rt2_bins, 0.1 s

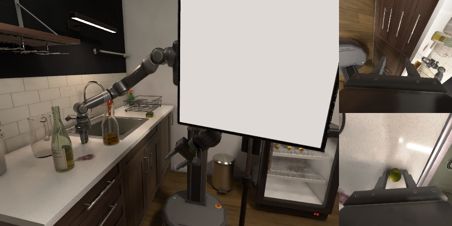R 347 -662 925, -1 0 -100, -94 -33 1, 44. L 548 -37 971, -14 -71 -69, 20 -70 68, 55. Camera 1213 131 1359, -94 -26 -24, -26 96 -1

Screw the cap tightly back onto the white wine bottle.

0 128 128 128 128 128 128 245 128 128 128 128 128 128 128
